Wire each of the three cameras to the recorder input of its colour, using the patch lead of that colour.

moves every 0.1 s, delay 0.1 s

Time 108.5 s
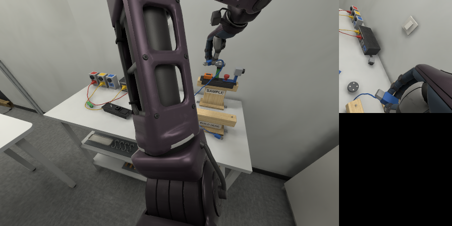C541 R537537367501600500476500597011t513526604i520549606m506550605r492536547l482535542e490486308 E425541

R498499498
hold
hold
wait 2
B504499500
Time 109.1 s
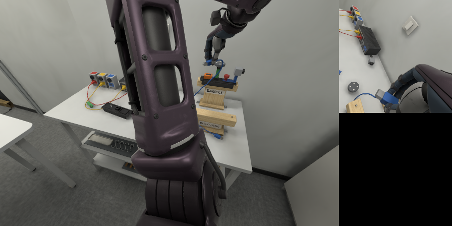C541 R537537367501600500476500597011t513526604i520549606m506550605r492536547l482535542e490486308 E425541

B510498500
B517497500
B524495500
B532494499
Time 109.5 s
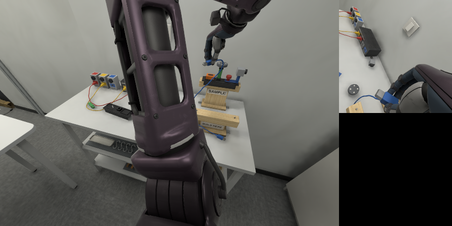C541 R537537367500600500475500597011t513526604i520549606m506550605r492536547l482535542e491486308 E425541

B538492499
Rt502514496i498491496 B544491499
B550490500
B555490499
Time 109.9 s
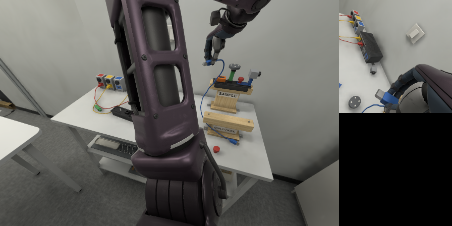C541 R537537367500600500476500597011t513525604i520549605m506549605r492536547l482535542e492486307 E425541

B560489499
B564487499
B567486500
Ri499493497 B570486499
